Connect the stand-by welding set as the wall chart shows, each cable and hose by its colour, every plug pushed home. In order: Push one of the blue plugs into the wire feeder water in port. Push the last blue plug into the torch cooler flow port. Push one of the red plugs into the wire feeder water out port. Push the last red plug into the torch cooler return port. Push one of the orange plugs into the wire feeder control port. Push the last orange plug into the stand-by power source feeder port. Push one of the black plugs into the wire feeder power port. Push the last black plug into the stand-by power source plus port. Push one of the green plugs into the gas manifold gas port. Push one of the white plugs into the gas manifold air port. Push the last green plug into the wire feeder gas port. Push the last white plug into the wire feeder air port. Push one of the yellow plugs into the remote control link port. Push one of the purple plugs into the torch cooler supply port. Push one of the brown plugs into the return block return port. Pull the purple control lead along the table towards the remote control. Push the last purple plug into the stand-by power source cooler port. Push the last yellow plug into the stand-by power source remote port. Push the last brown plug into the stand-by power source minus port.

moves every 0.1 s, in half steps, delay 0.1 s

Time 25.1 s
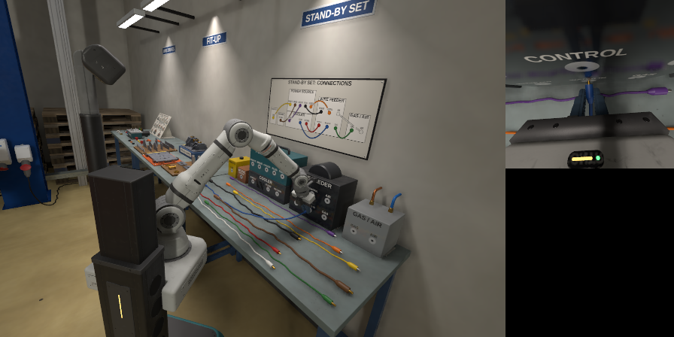C518 R579644514535589530563502422014e487541467

R506500506500500500500
R507500507500498500500
R509500508500498500500
R509502508500500500500
R511502509499500502500
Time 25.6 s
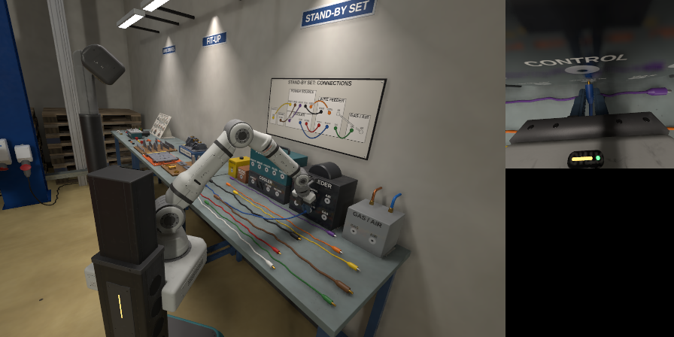C518 R579644514533590529563502423014e487541468

R511502509499500502500
R512502510
R512502510500500500500
R512502510499500502500
hold
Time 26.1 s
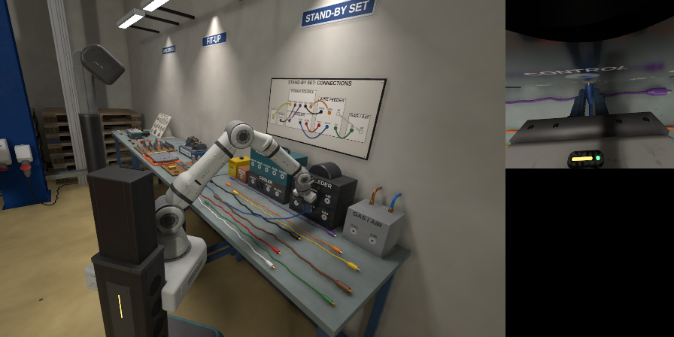C518 R580644515530591527563502422014e489543469

R509504508498500499500
R509504508497500501500
R511504509499500502500
R511504509499500502500
R512504510
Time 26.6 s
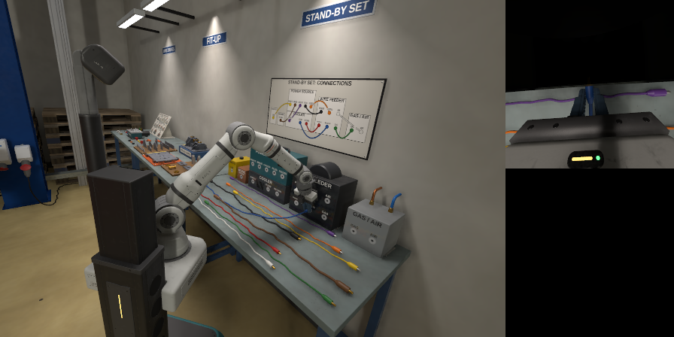C518 R580643515528593525563502422014e490544470

R512504510500500500500
R515504510500500500500
R515504510500500500500
R515504510500502500500
R514504512500502500500
